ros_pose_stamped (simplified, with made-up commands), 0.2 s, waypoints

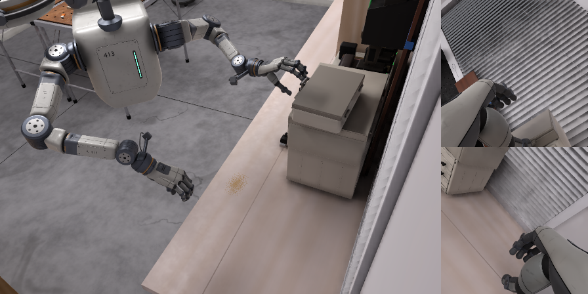R 452 69 298, 8 12 -99, 47 87 14, 36, tips 15 21 125, 21 72 125, 4 72 125, -13 73 122, -28 75 109. L 309 532 491, 68 54 -50, -39 -31 -87, 71, tips 15 -4 124, 21 -90 125, 4 -90 125, -12 -90 122, -28 -92 108. Camera 1235 44 1207, -71 16 -69, 30 95 -9
right_pose: {position: {x: 0.4524, y: 0.0695, z: 0.2976}, orientation: {x: 0.242, y: 0.968, z: 0.066, w: 0.023}}
right_gripper: {position: 0.0356}
right_thumb: {thumb_x: 0.0146, thumb_y: 0.0215, thumb_z: 0.1245}
right_index: {index_x: 0.0210, index_y: 0.0717, index_z: 0.1252}
right_middle: {middle_x: 0.0042, middle_y: 0.0724, middle_z: 0.1248}
right_ring: {ring_x: -0.0128, ring_y: 0.0726, ring_z: 0.1219}
right_little: {little_x: -0.0275, little_y: 0.0747, little_z: 0.1094}
left_pose: {position: {x: 0.3089, y: 0.5325, z: 0.4906}, orientation: {x: -0.780, y: 0.373, z: -0.217, w: 0.453}}
left_gripper: {position: 0.0706}
left_thumb: {thumb_x: 0.0151, thumb_y: -0.0040, thumb_z: 0.1244}
left_index: {index_x: 0.0210, index_y: -0.0897, index_z: 0.1255}
left_middle: {middle_x: 0.0041, middle_y: -0.0897, middle_z: 0.1254}
left_ring: {ring_x: -0.0125, ring_y: -0.0899, ring_z: 0.1216}
left_little: {little_x: -0.0278, little_y: -0.0917, little_z: 0.1084}

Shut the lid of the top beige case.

right_pose: {position: {x: 0.4525, y: 0.0694, z: 0.2978}, orientation: {x: 0.242, y: 0.968, z: 0.066, w: 0.023}}
right_gripper: {position: 0.0354}
right_thumb: {thumb_x: 0.0142, thumb_y: 0.0210, thumb_z: 0.1245}
right_index: {index_x: 0.0210, index_y: 0.0722, index_z: 0.1252}
right_middle: {middle_x: 0.0042, middle_y: 0.0728, middle_z: 0.1247}
left_pose: {position: {x: 0.3125, y: 0.5185, z: 0.5078}, orientation: {x: -0.807, y: 0.386, z: -0.194, w: 0.403}}
left_gripper: {position: 0.0708}
left_thumb: {thumb_x: 0.0151, thumb_y: -0.0037, thumb_z: 0.1244}
left_index: {index_x: 0.0210, index_y: -0.0895, index_z: 0.1255}
left_middle: {middle_x: 0.0040, middle_y: -0.0895, middle_z: 0.1254}
left_ring: {ring_x: -0.0125, ring_y: -0.0897, ring_z: 0.1216}
left_little: {little_x: -0.0276, little_y: -0.0910, little_z: 0.1084}
